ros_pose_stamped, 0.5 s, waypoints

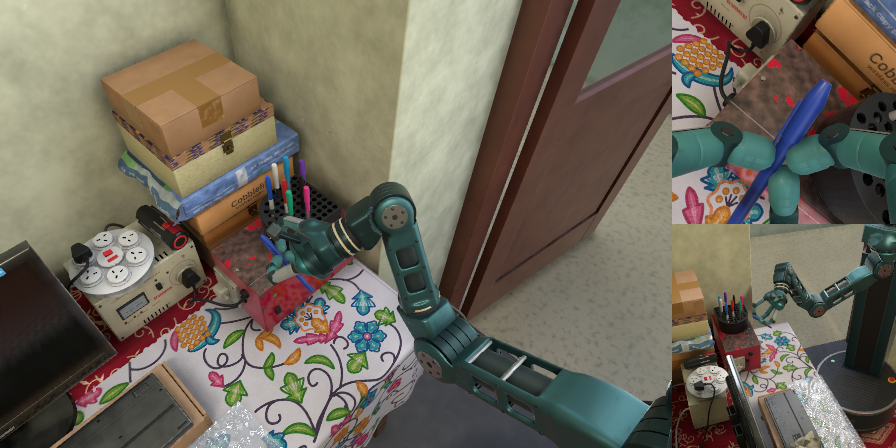R 560 -394 229, 65 -39 -65, -49 -87 3, 8, tips 0 -15 135, 9 5 134, -10 6 134. Camera 457 119 901, 0 -66 -75, -100 0 0
pose: {position: {x: 0.5598, y: -0.3942, z: 0.2288}, orientation: {x: 0.880, y: -0.227, z: 0.400, w: 0.118}}
gripper: {position: 0.0081}
thumb: {thumb_x: 0.0000, thumb_y: -0.0150, thumb_z: 0.1352}
index: {index_x: 0.0093, index_y: 0.0054, index_z: 0.1342}
middle: {middle_x: -0.0098, middle_y: 0.0057, middle_z: 0.1343}

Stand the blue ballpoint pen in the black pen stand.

pose: {position: {x: 0.4802, y: -0.4960, z: 0.3145}, orientation: {x: 0.719, y: -0.256, z: 0.614, w: 0.203}}
gripper: {position: 0.0000}
thumb: {thumb_x: 0.0000, thumb_y: -0.0104, thumb_z: 0.1328}
index: {index_x: 0.0063, index_y: 0.0024, index_z: 0.1312}
middle: {middle_x: -0.0080, middle_y: 0.0028, middle_z: 0.1329}
